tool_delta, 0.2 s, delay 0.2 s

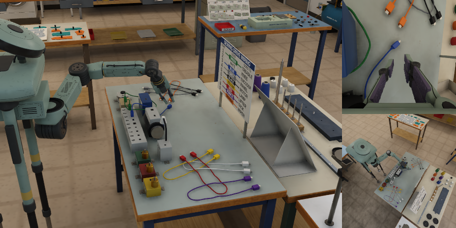R -2 976 1921, 34 88 33, 87 -43 24, 26. Base. Camera 1060, 1 49 87, 100 -1 0

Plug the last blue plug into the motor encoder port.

R531496521516506458500 B500500500
